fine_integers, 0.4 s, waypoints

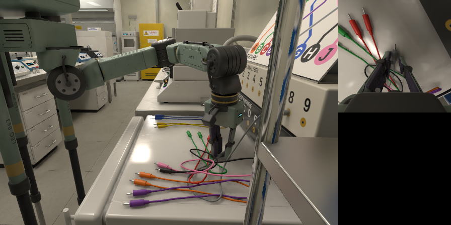R 721 -99 20, 6 9 -99, 82 -57 0, 21. Base. Camera 638 -609 309, -12 94 -33, 99 13 0
72134,-9870,2033,-27355,-14338,-1481,2065,0,0,0

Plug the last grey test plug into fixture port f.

72146,-9869,1944,-27291,-14443,-1488,0,0,-1,0
